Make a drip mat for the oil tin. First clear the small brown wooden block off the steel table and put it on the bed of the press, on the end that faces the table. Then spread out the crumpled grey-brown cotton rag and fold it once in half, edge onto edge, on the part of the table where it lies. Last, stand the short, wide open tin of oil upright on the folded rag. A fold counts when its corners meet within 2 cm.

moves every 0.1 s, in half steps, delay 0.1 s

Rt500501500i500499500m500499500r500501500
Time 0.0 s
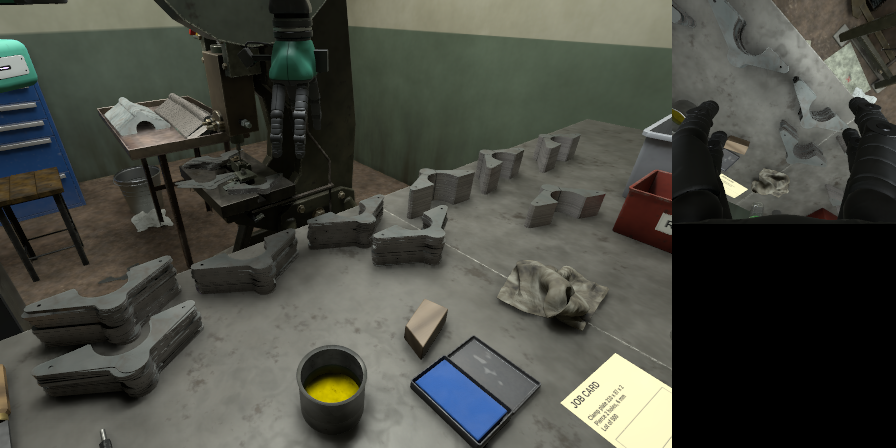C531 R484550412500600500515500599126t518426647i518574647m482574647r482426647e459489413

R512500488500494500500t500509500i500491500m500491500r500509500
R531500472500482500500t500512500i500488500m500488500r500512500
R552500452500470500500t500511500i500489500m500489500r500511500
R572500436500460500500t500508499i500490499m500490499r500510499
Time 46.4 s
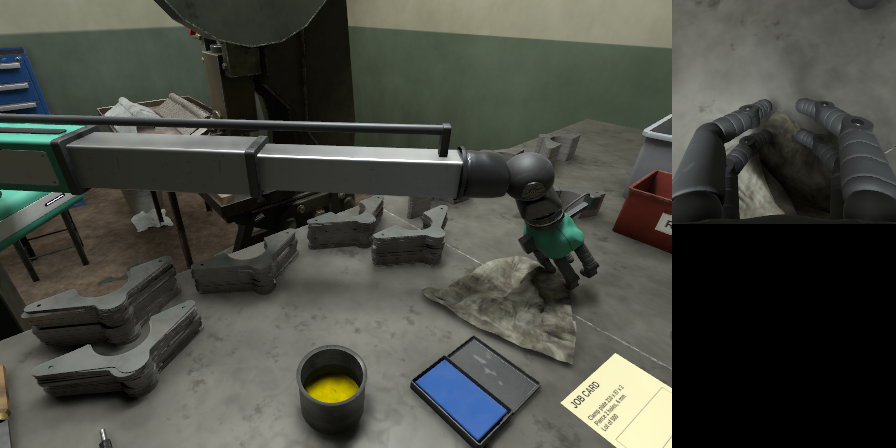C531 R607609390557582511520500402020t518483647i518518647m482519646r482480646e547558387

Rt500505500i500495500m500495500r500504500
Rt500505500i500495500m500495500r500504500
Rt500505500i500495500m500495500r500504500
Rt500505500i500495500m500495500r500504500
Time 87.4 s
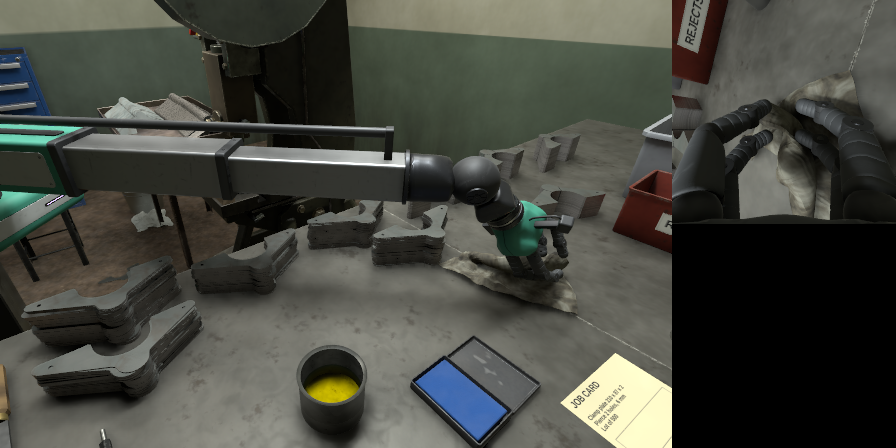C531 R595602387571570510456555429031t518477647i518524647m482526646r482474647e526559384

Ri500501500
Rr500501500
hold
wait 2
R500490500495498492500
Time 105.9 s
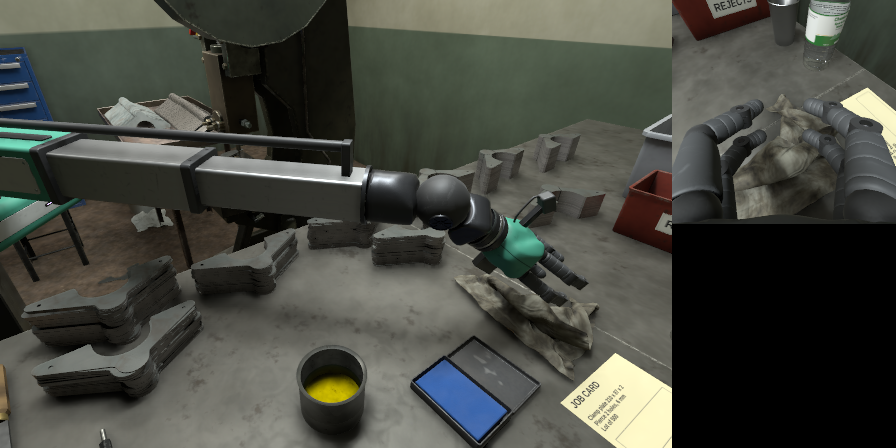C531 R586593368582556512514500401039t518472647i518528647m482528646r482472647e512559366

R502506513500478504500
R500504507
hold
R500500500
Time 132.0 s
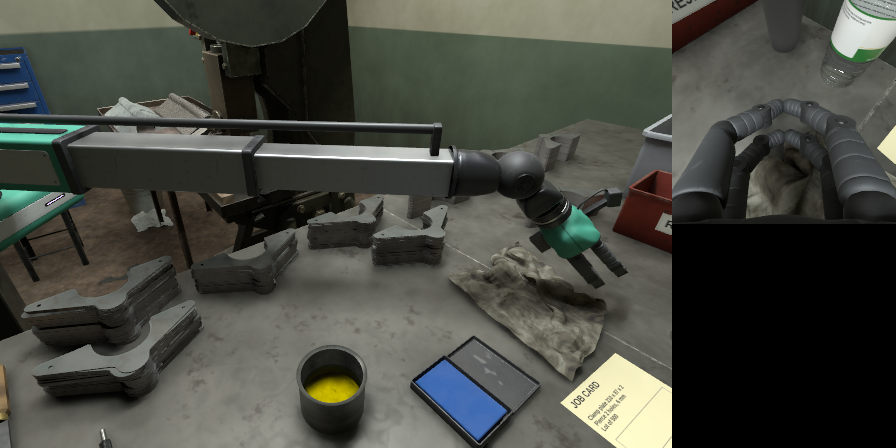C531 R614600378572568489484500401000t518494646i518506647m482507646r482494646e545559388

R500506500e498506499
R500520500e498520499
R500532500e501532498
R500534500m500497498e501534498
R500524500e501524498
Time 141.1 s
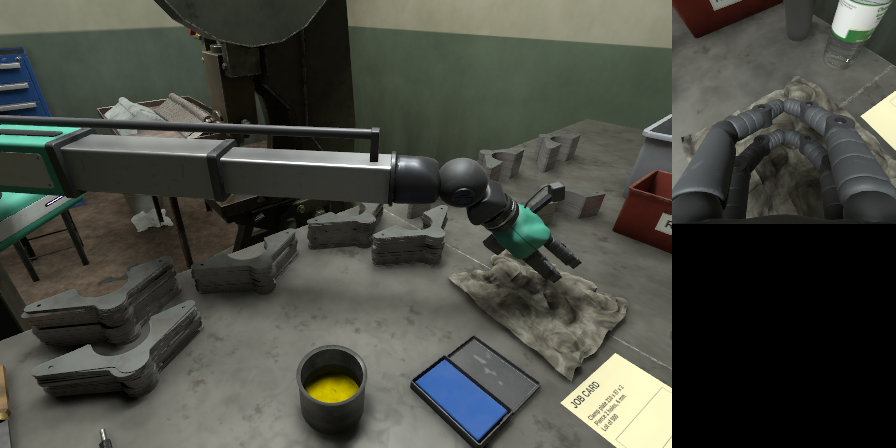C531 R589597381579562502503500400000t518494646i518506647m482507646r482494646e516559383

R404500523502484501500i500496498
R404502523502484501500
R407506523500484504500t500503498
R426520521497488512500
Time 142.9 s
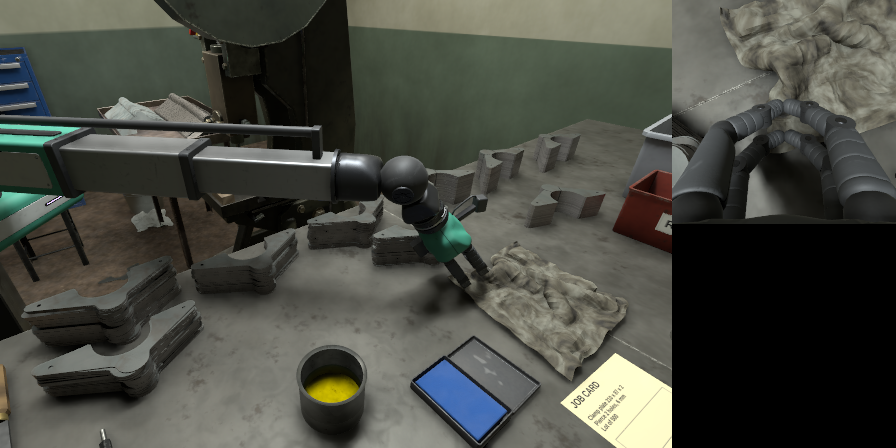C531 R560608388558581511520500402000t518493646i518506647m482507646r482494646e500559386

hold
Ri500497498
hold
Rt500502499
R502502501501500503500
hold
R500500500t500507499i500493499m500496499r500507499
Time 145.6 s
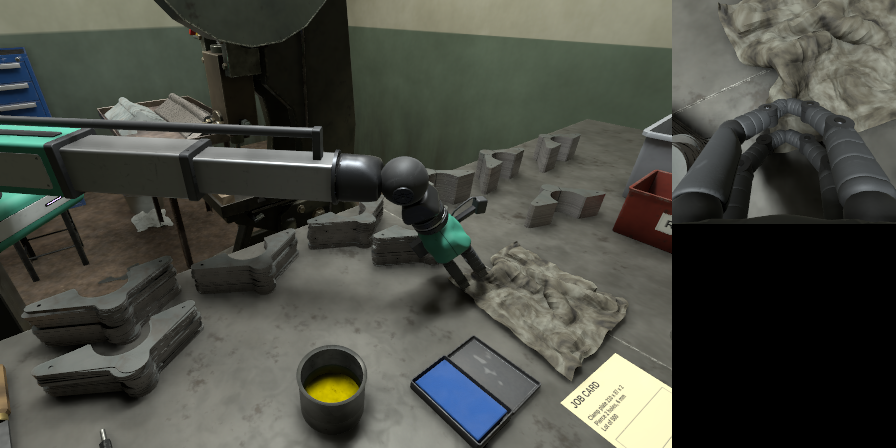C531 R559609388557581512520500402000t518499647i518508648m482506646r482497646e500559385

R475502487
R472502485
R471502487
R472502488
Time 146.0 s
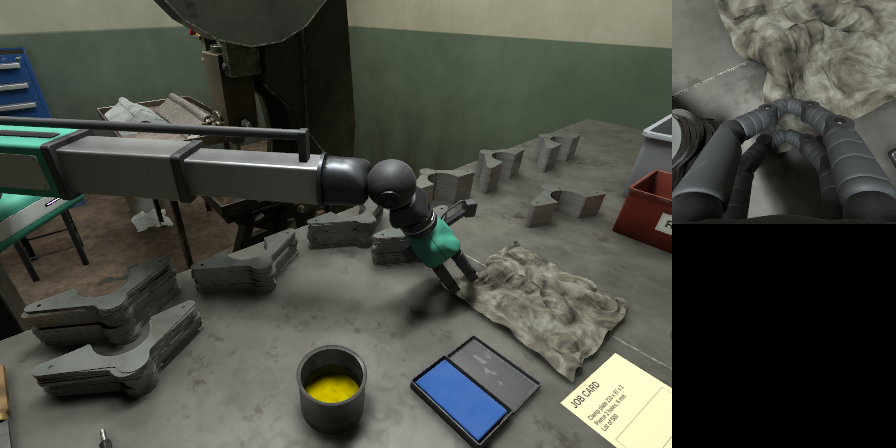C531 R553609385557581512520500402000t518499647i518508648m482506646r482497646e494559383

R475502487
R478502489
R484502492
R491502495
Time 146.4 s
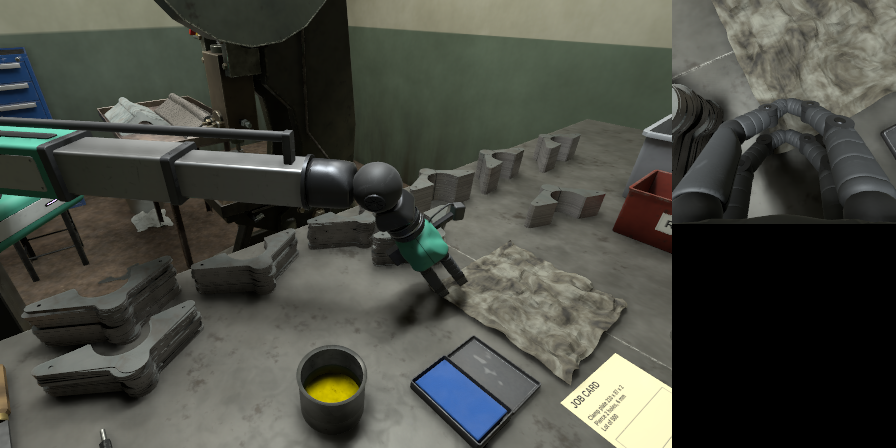C531 R549609383557581512520500402000t518499647i518508648m482506646r482497646e489559381

hold
hold
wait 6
R498488496501500491500t500525484i500460474m500465477r500535476
R498474496504502479500t500510492i500477486m500481488r500519488
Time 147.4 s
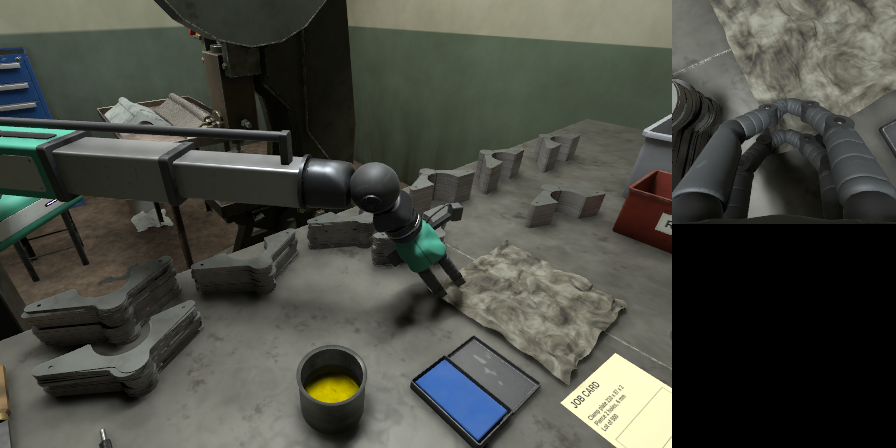C531 R548608382559580512520500402000t518499647i518508648m482506647r482497646e488559380

R499456497507502469500t500487499i500505496m500507498r500491498
R509446501507506462500t500475500i500521498m500522500r500475500
R540450511504518470500t500478501i500523500m500522501r500475501
R573466526503530480500t500484501
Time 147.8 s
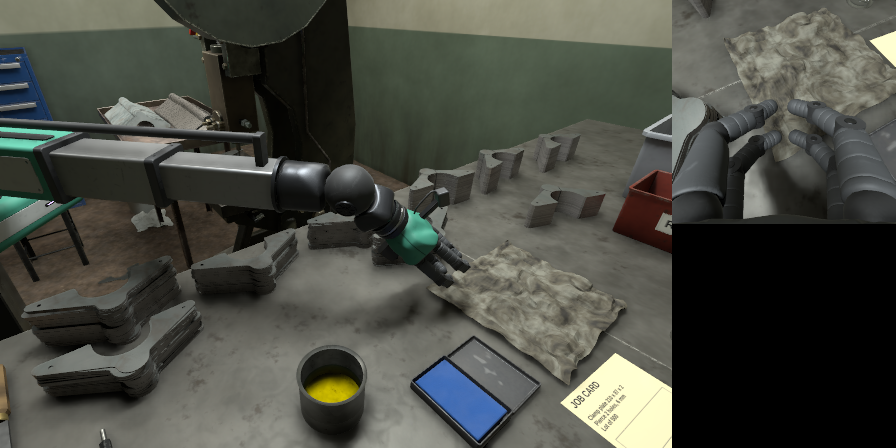C531 R552597383577563510513500401029t518477647i518522646m482522646r482479646e481559382

R590482534500538488500
R588492537500540493500m500503500
R575498539499542497500
R559500538500544500500
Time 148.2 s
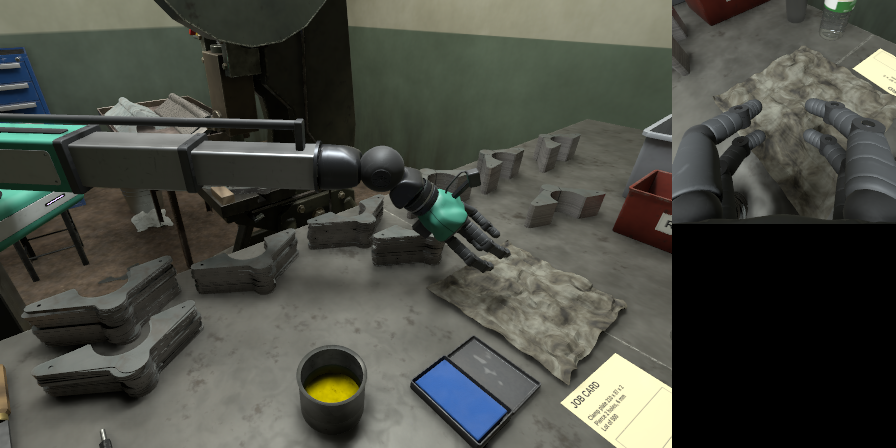C531 R571595390580559486483500401043t518471647i518529646m482529647r482471647e497559401

R547498538500544500500
R539500536500544500500
R535500535500546500500
R532500536502544501500
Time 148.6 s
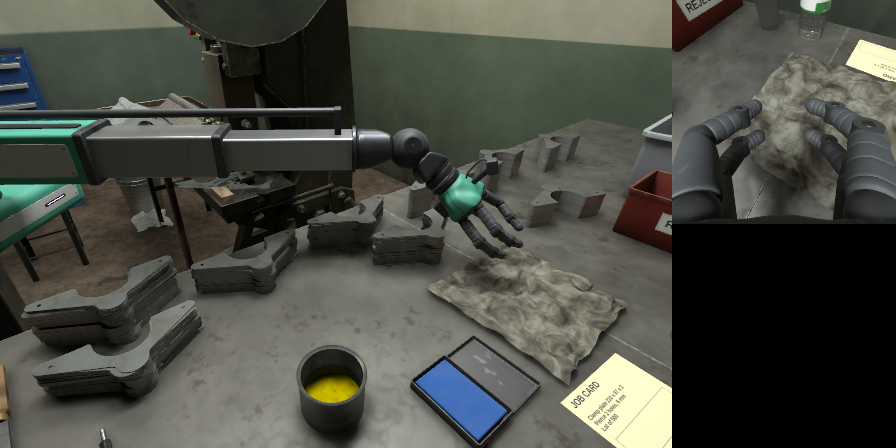C531 R580595398570559461451500413043t518471647i518529646m482530647r482471647e512559422

R532502536502544501500
R533506534501544503500
R531516533506542506500
R527522528511536509500
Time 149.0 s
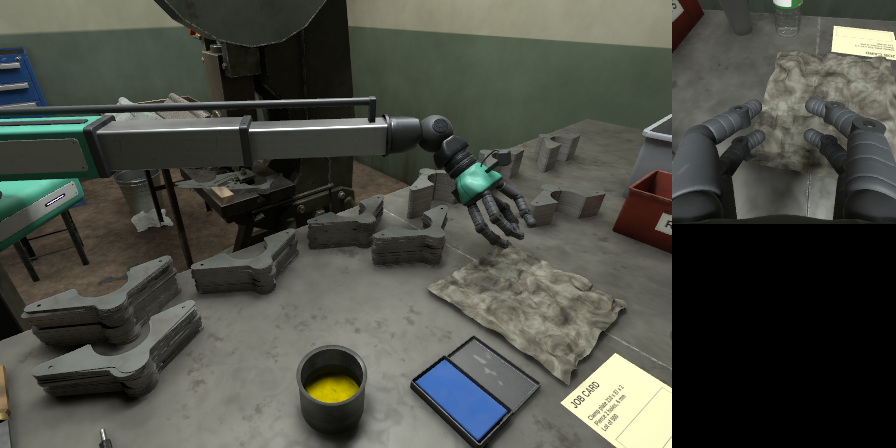C531 R587597405553562442425500433043t518471647i518529646m482530647r482471647e530559439

R518526516514522511500
R508526502514508511500
R500516496509500508500
R500506500
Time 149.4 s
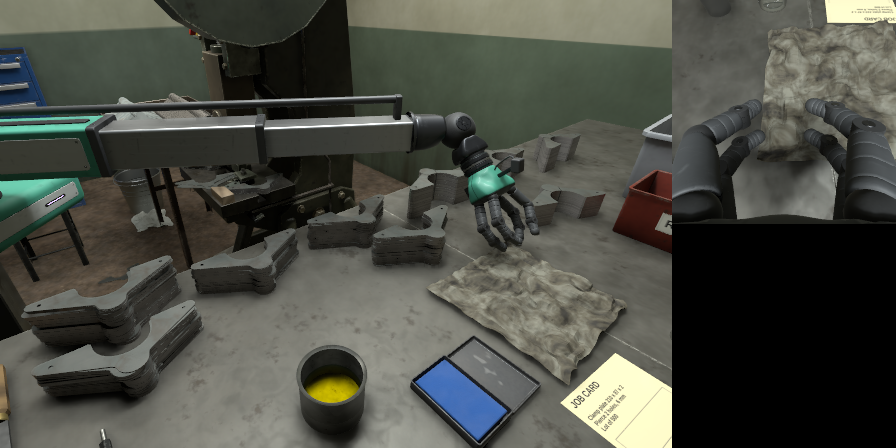C531 R589602407542570442419500441043t518471647i518529646m482530647r482471647e538559440

hold
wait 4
R501500498
hold
hold
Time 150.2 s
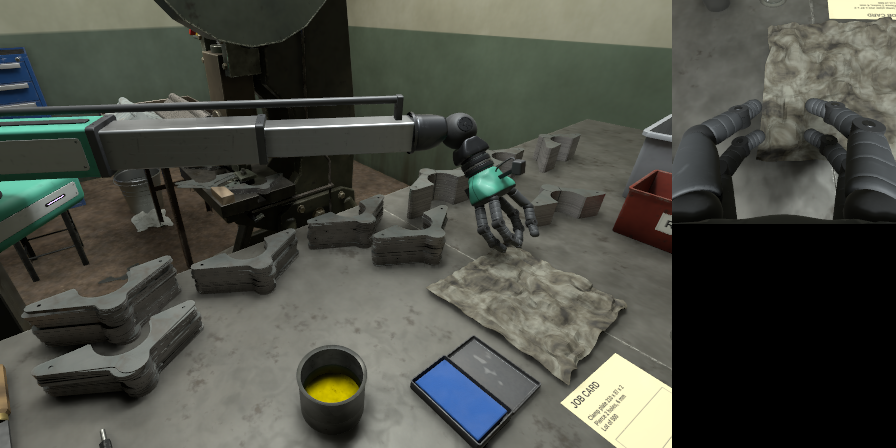C531 R589602407542570443419500441043t518471647i518529646m482530647r482471647e538559440

hold
R500508500505500503500
R500516500509500508500
R501524498514500511500
R502526497518500513500
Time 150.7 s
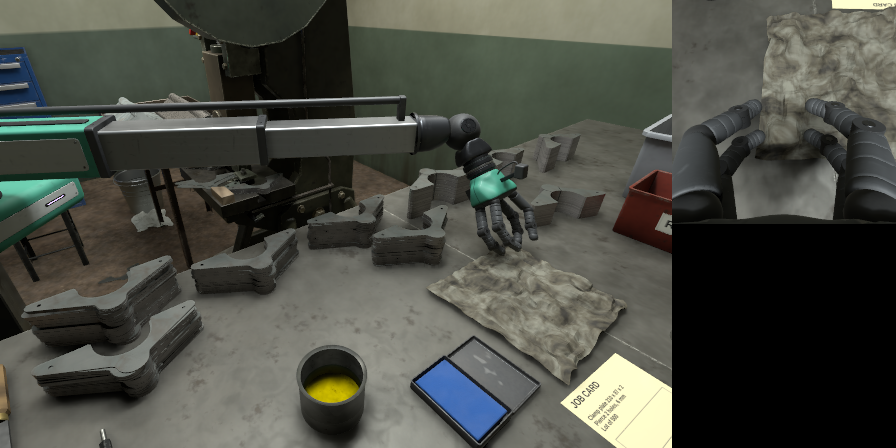C531 R589606407539576448419500441043t518471647i518529646m482530647r482471647e541559437

R502520497514500511500
R500512500509500505500
hold
hold
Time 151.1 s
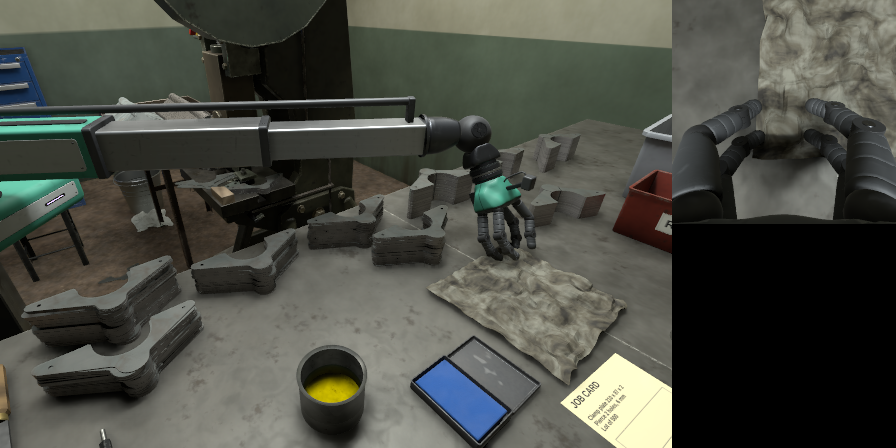C531 R589609407535581453420500441043t518471647i518529646m482529647r482471647e543558434

R500502500
hold
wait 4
Rt500505500i500496500m500496500r500505500
hold
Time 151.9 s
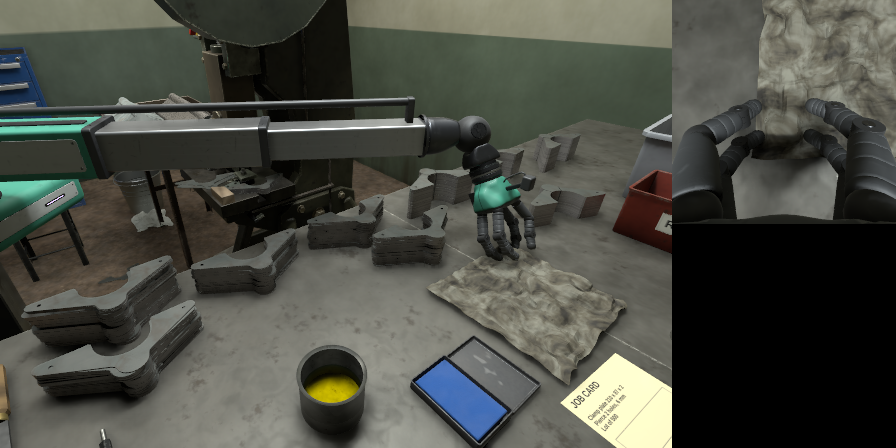C531 R589609407535581453420500441043t518471647i518529646m482529646r482470646e543559434

Rt500506500i500496500
Rt500506500i500496500m500495500r500505500
Rt500506500i500496500r500505500
Rt500506500i500496500m500496500
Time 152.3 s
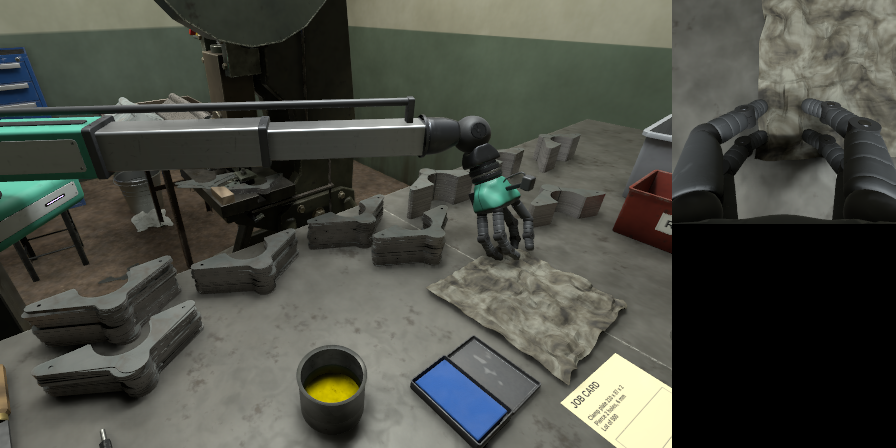C531 R589609407535581453420500441029t518479647i518524646m482526646r482475646e543559434

Rt500505500i500496500m500496500r500505500
Rt500505500i500496500m500496500r500505500
Rt500505500i500496500m500496500
Rt500505500i500496500m500496500r500504500
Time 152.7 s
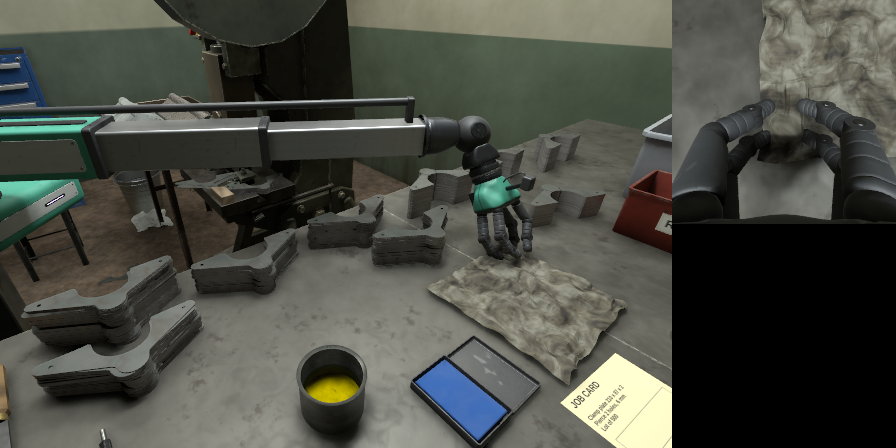C531 R589609407534581453420500441018t518486647i518520646m482523646r482480646e543559434

Rt500505500i500496500m500496500r500504500
Rt500505500i500496500m500496500r500504500
Rt500505500i500496500m500496500r500504500
Rt500505500i500496500m500496500r500504500
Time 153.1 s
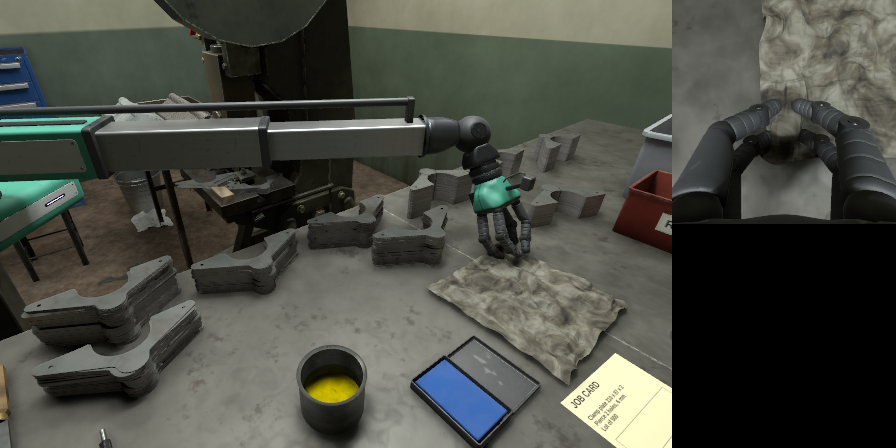C531 R589609407534581453420500441007t518492647i518515646m482521646r482484646e543559434

Rt500505499i500496500m500496500r500504500
Rt500505499i500496500m500501500r500504500
Rt500504500i500496500r500504500
Ri500495500r500504500
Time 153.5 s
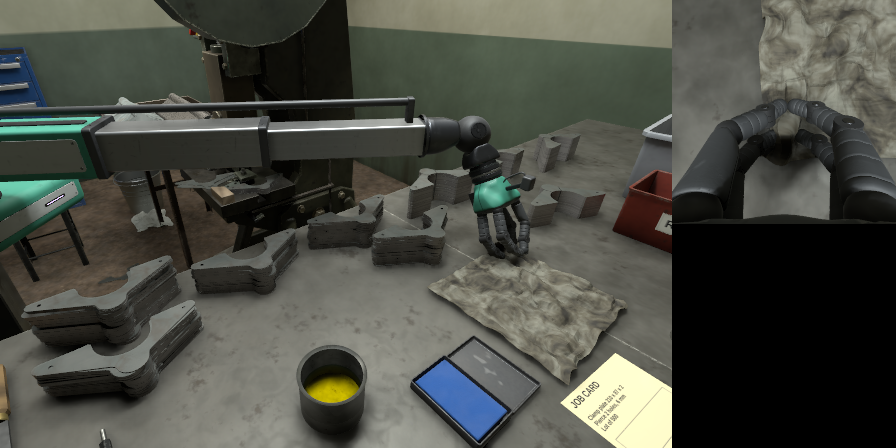C531 R589609407534581453420500441000t518497646i518511647m482519646r482489646e543559434

Ri500495500r500504501
Ri500493499r500504500
Ri500492499r500504500
Ri500492499r500505500
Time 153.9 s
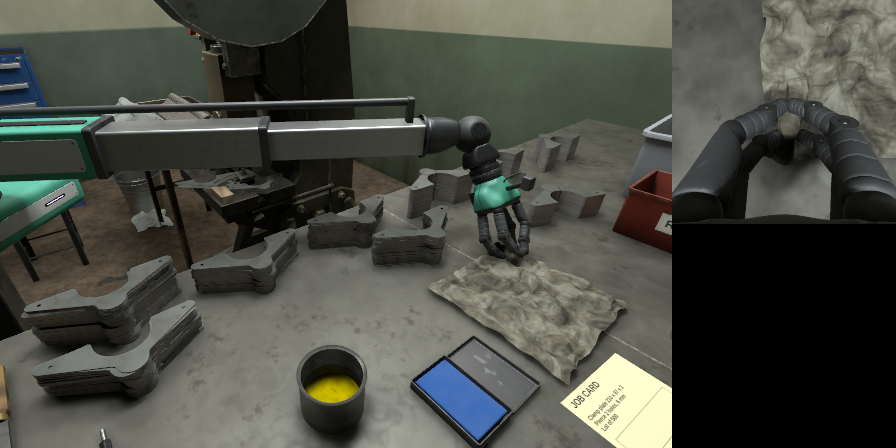C531 R589609407535581453420500441000t518497648i518510648m482520646r482493646e543559434

Ri500491499
Ri500491498r500504501
Rt500508497i500489495m500495499r500505498
Rt500517491i500476487m500482494r500516491
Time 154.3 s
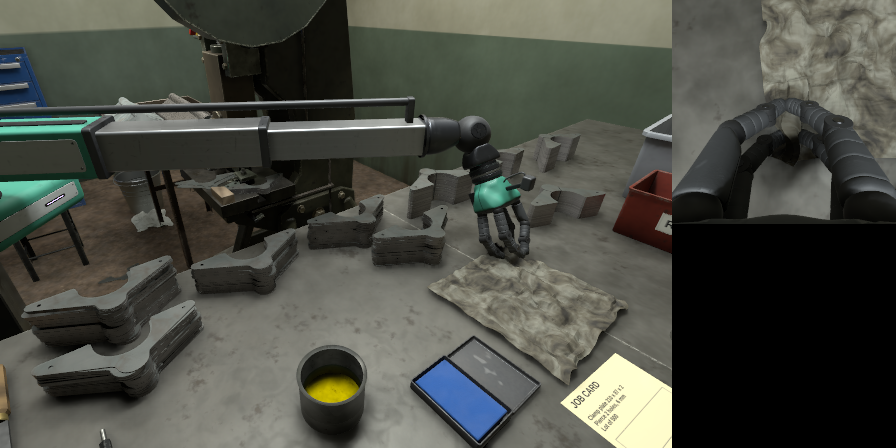C531 R589609407535581453420500441000t518496648i518507649m482520646r482498646e543559434

Rt500526484i500465476m500469485r500527481
Rt500529481i500460471m500467482r500530477
hold
Rm500468483r500529478
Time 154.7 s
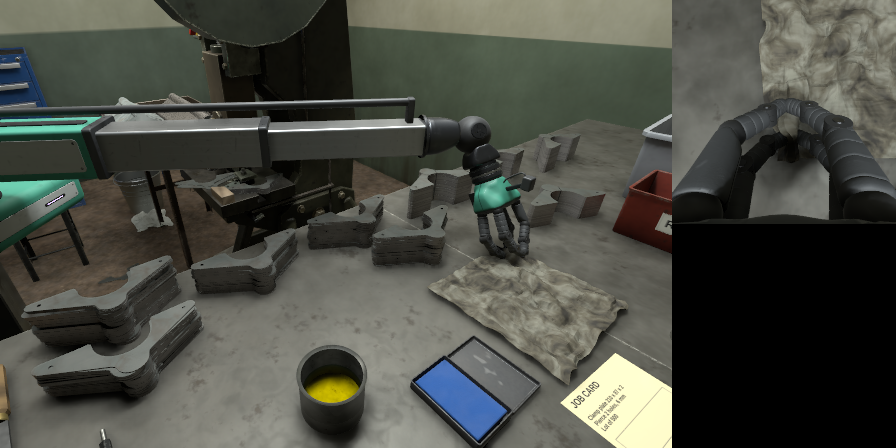C531 R589609407535581453419500441000t518498647i518507648m482516645r482501645e543559434

hold
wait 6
R498500499503500495500
R497498498509500489500
R495496497513500482500
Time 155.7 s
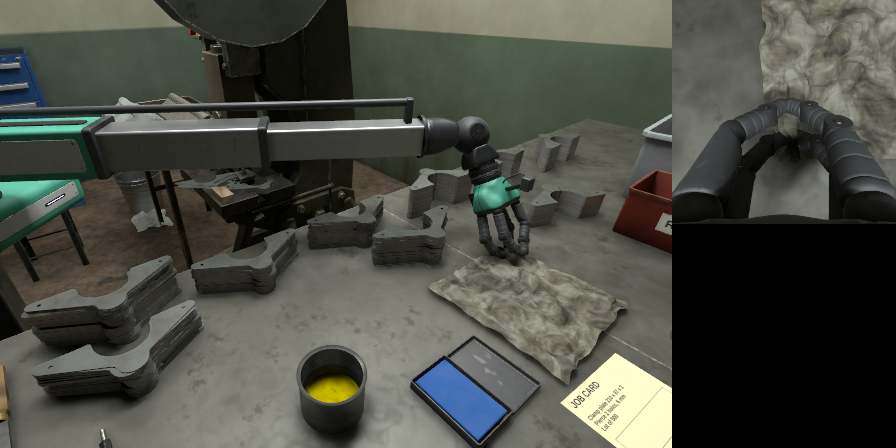C531 R589609407538581456420505441000t518498647i518507648m482516645r482501645e541559432

R496496495515500479500
R494494494516500477500
R494490494516500477500
R491488495516500477500
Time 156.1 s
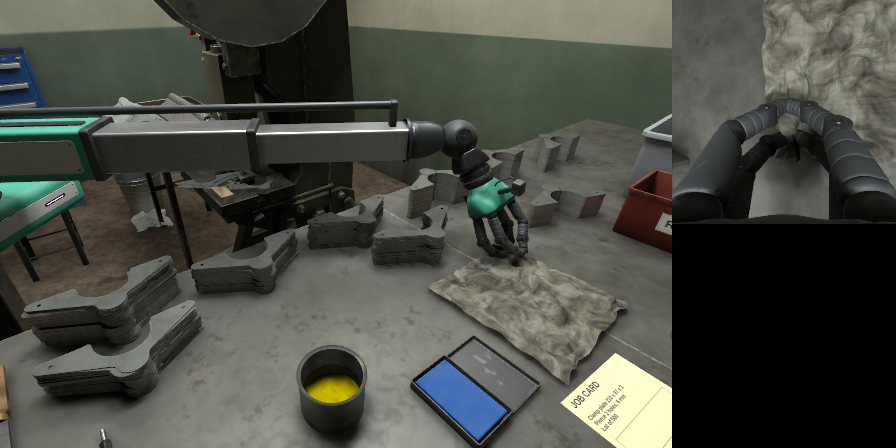C531 R588607406551579466422526443000t518498647i518507648m482516645r482501644e531559426

R490484494516500477500
R489482491517500475500
R487480490519500476500
R486478489516500477500
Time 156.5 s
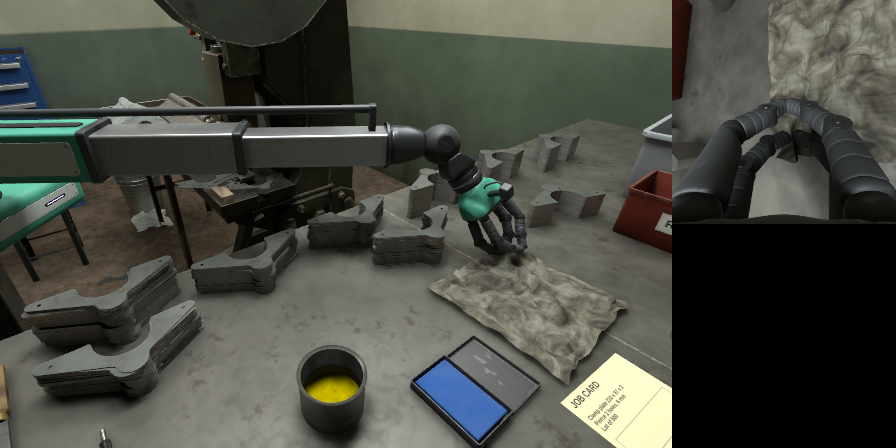C531 R586603404565572476429547448000t518498647i518507648m482516645r482501644e521559419

R482474487516500477500
R475474483516500477500
R466472475516500477500
R461472472515500479500
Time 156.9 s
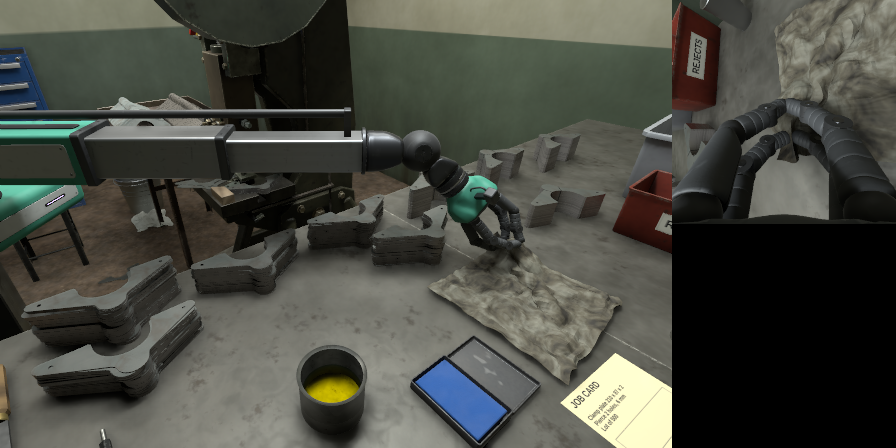C531 R581597401577562484438565455000t518498647i518507648m482516645r482501644e509559411

R459472471514500481500
R460474469513500482500
R459476468511500486500
R456482468509500489500
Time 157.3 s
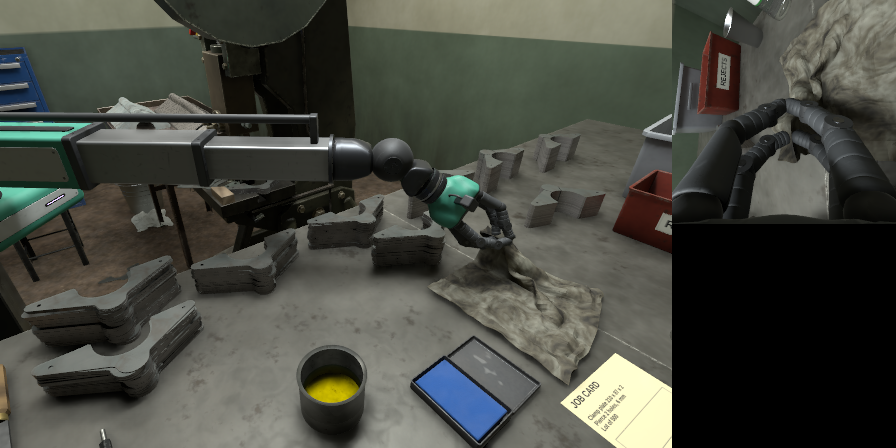C531 R572591394584553490448576462000t518498647i518507648m482516645r482501644e495559402

R454486467507500493500
R454488467504498493500
R454490465503500495500
R454494465502500497500
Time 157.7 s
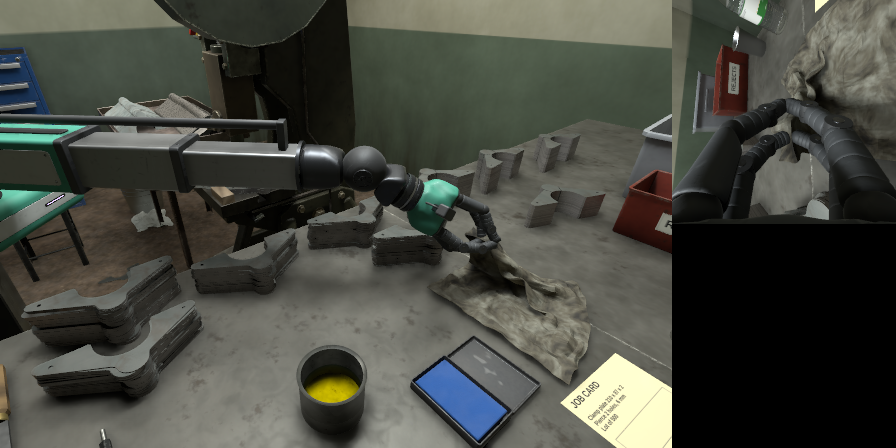C531 R562588386587548492452581465000t518498647i518507648m482516645r482501644e483559395

R457496467501500498500
R466496475501500498500
R477498484
R487500490
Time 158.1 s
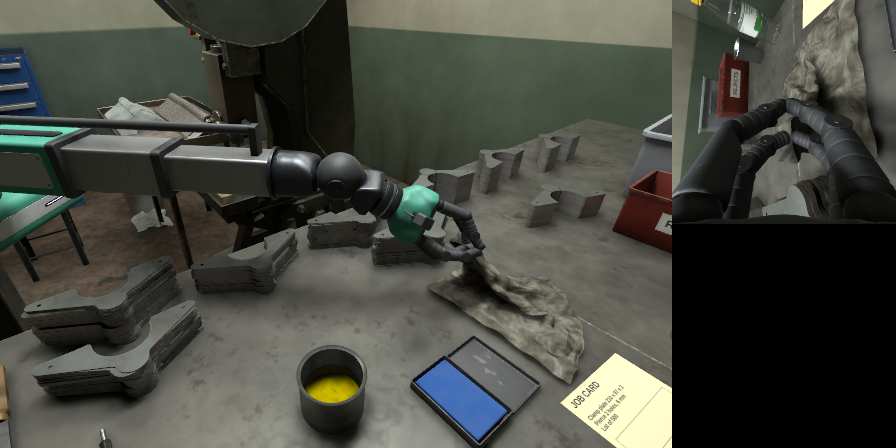C531 R554587381588547493454582466000t518498647i518507648m482516645r482501644e475559390

hold
hold
hold
hold
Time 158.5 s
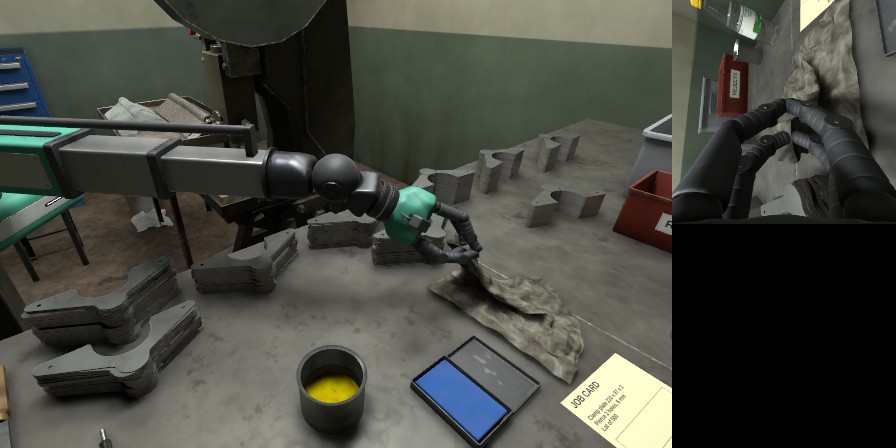C531 R554588380588547493454582466000t518498647i518507648m482516645r482501644e475559389

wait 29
R500502500
R500516500e500516500
R500532500e500534500
R500546500e500542500
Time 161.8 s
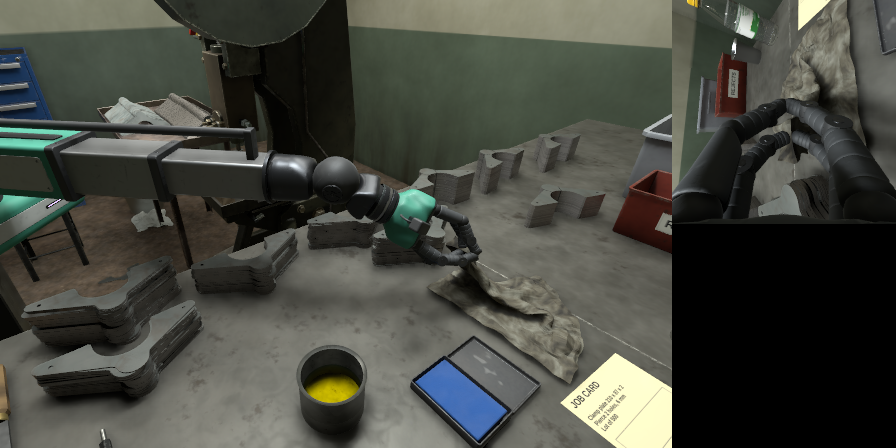C531 R554591380588547493453582466000t518498647i518507648m482516645r482501644e475562389

R500550500e503544499
R500548500501500498500e500544500
R500536500e497540501
R500520500e497522501
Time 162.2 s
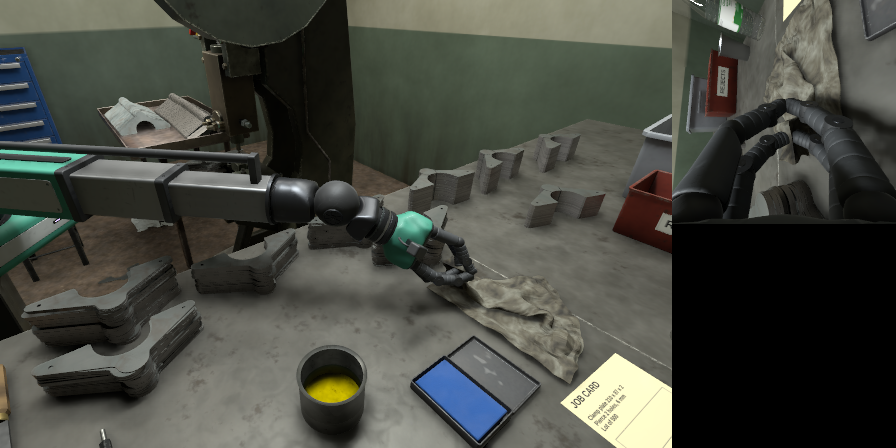C531 R554601380588547493454582466000t518498647i518507648m482516645r482501644e475572389

hold
R500498500
hold
hold
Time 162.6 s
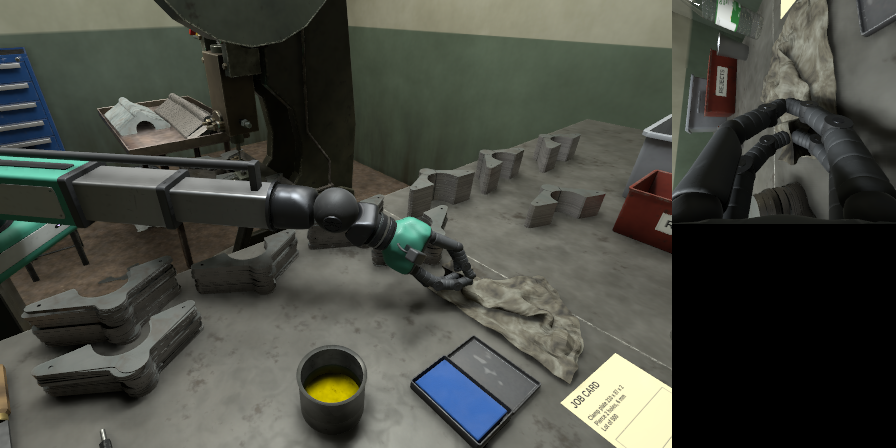C531 R554601380588547493454582466000t518498647i518507648m482516645r482501644e475573389

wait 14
Rt500527482i500461472m500469483
Rt500518488i500471481m500476489r500519487
Rt500499496i500493493m500490497r500498497
Rt500486499i500509498m500501501r500483502
Rt500486500i500512499m500503502r500481502
Ri500511501m500506502r500483502
Rm500503501r500493501
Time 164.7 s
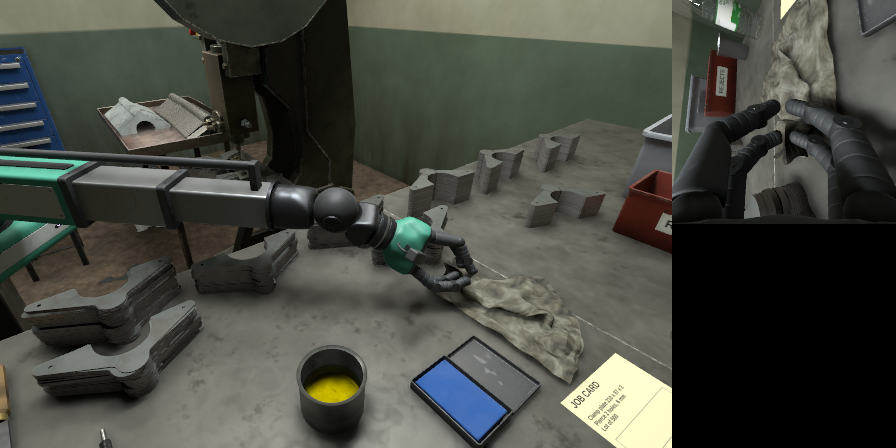C531 R554601380588547493454582466014t518484646i518514646m482516646r482485646e475573389

hold
hold
Rr500501500
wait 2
R491500499
R482500498
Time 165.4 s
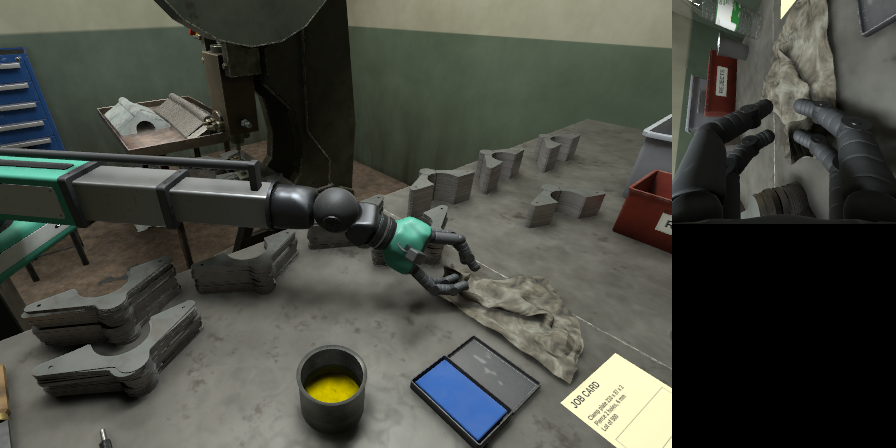C531 R553601380588547493454582466020t518482646i518518646m482518646r482482646e474573389

R472500497
R468500495
R473500498
R482500498
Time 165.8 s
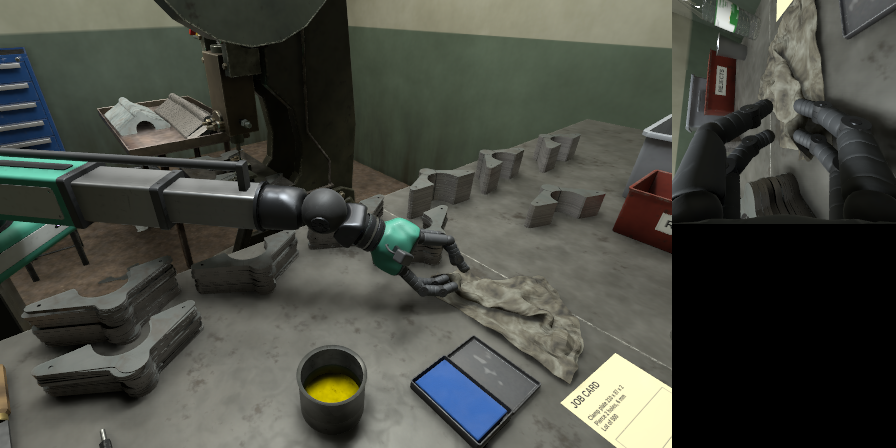C531 R547601379588547493454582466020t518482646i518518646m482518646r482482646e468573389

R491500499
hold
hold
hold
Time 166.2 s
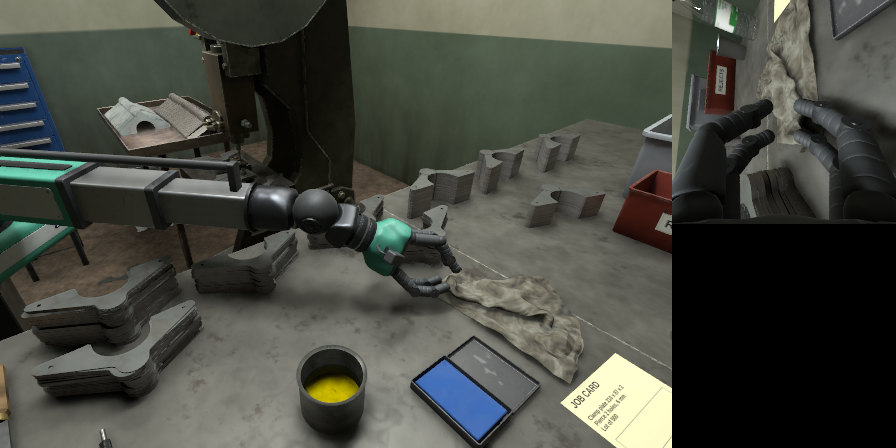C531 R546601379588547493454582466020t518482646i518518646m482518646r482482646e467573388

hold
R500496500
R500484500e500484500
R500468500e500468500
R500454500e499460502
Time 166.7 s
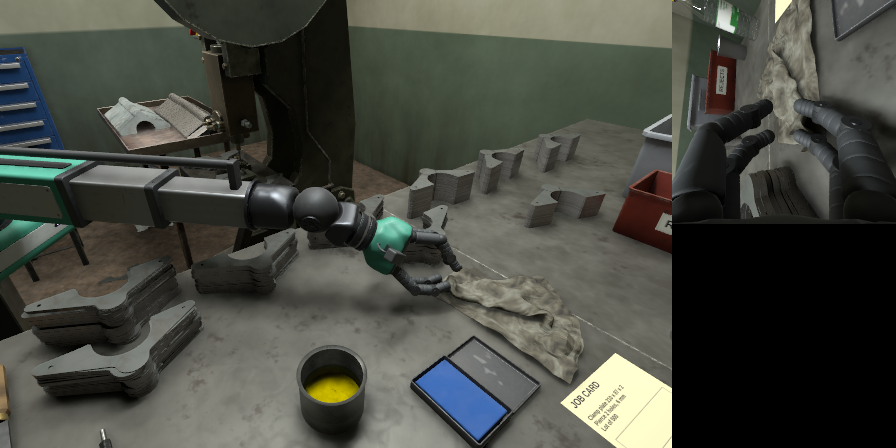C531 R546599379588547493454582466020t518482646i518518646m482518646r482482646e467569388

R500450500e497456501
R500454500e499456502
R500464500e502460501
R500480500e502478501
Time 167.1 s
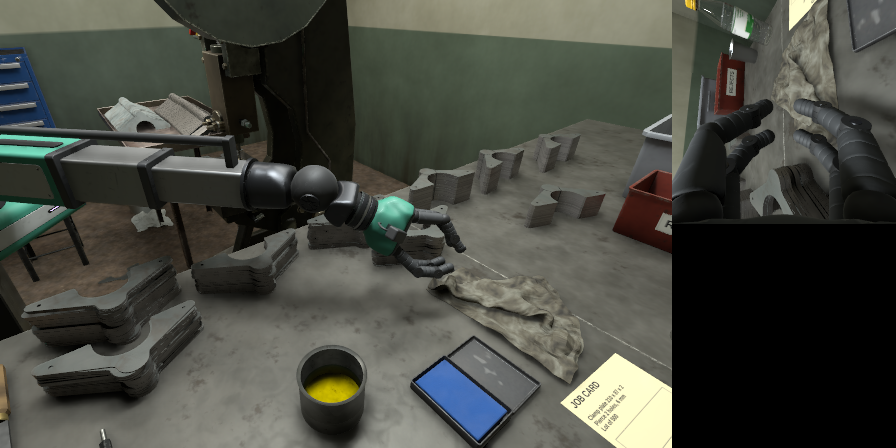C531 R546589379588546493454582466020t518482646i518518646m482518646r482482646e467559388

hold
hold
hold
hold
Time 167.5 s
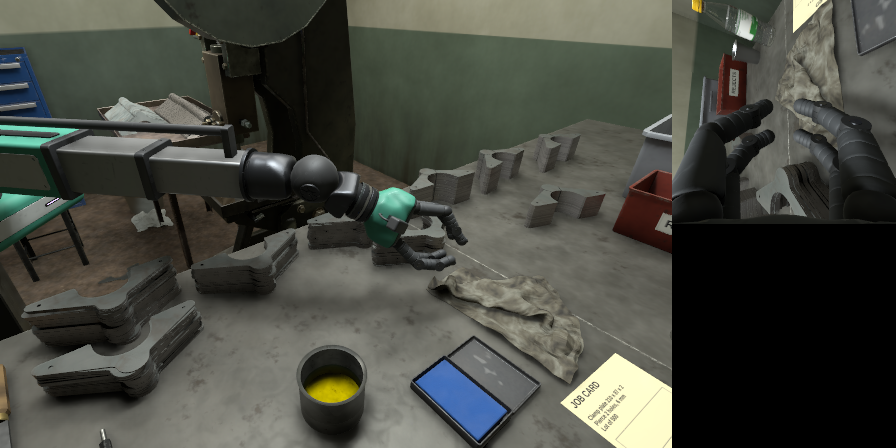C531 R546587379588547493454582466020t518482646i518518646m482518646r482482646e467559388

R512502500493494503500t500494500i500507500m500506500r500494500
R522506502485486505500t500489500i500511500m500511500r500489500
R534508502478478505500
R541508502473472507500r500494500
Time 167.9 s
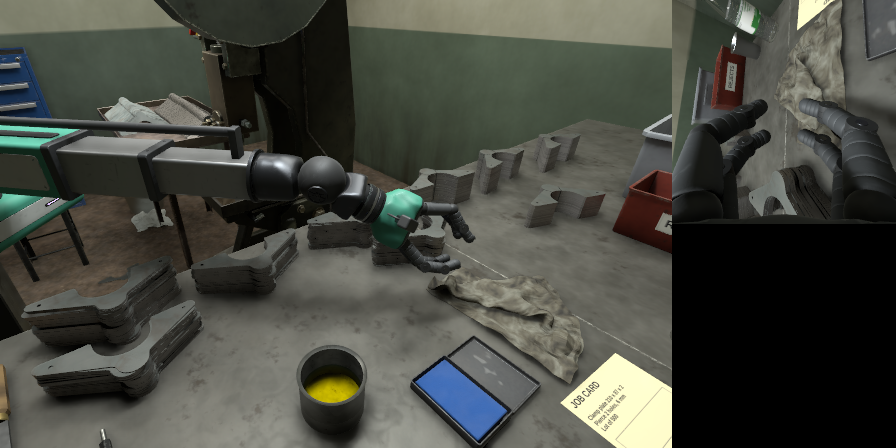C531 R550589380587549497456577453038t518473647i518526646m482526646r482473646e472559387

R544510501471470506500
R544508501471470506500
R544506501470470503500
R546506502471468501500
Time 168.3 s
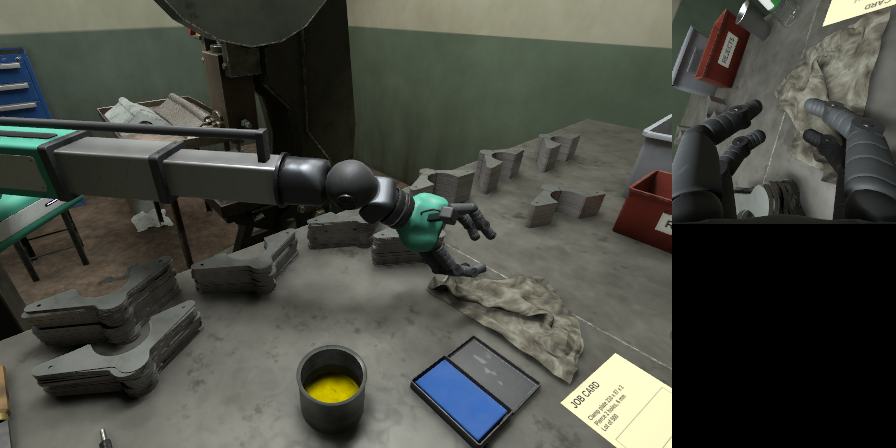C531 R560591381585552505467561428041t518471646i518529646m482529646r482471646e483559382

R546506502471468501500
R545506499471468501500
R544506501472468499500
R546504502473468498500
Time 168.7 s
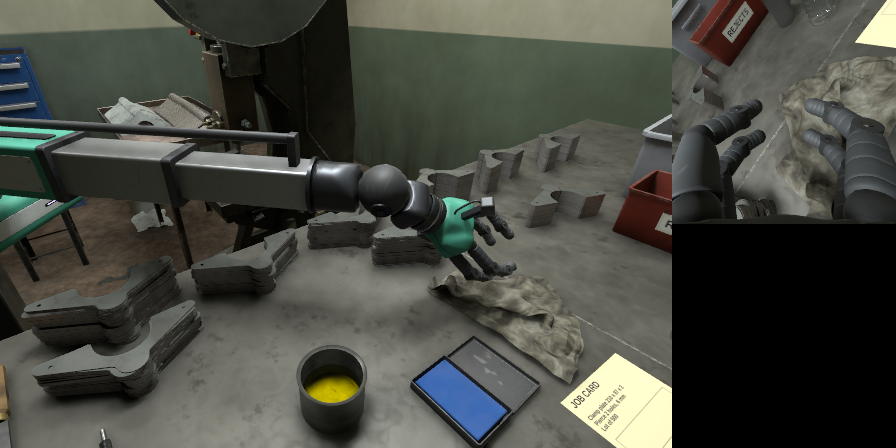C531 R570592381583554514487544411041t518471646i518529646m482529646r482471646e495559378

R546504502473468498500
R546504502473468495500
R545502504474468493500
R546502502475466494500
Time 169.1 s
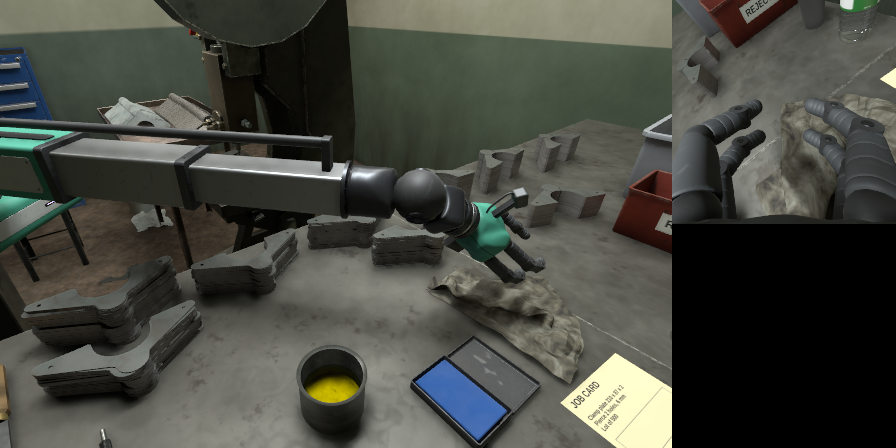C531 R580593382580556523511524404041t518471646i518529646m482529646r482471646e507559373

R544502501474466493500
R544506501474468493500
R540518503476472502500
R536530503477476511500
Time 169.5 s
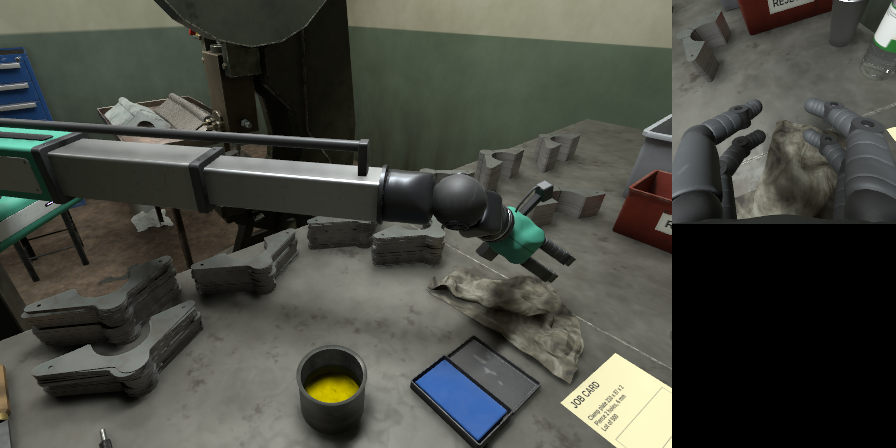C531 R590595383574559531535505407041t518471646i518529646m482529646r482471646e520559369

R522534502482486515500
R509528501490496517500
R502516501
R502506501498500503500
